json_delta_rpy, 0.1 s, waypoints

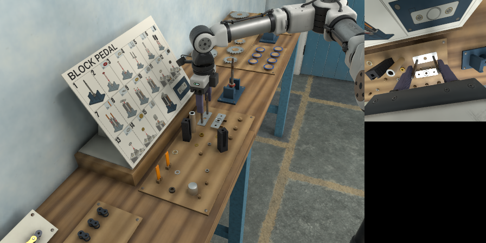R 699 -144 66, 0 0 -100, 5 -100 0, 62. Camera 354 624 643, 39 -69 -61, -89 -45 -7

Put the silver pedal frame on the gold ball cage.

{"arm": {"position": {"x": 0.0, "y": -0.2, "z": 0.4}, "grip": 0.49}}
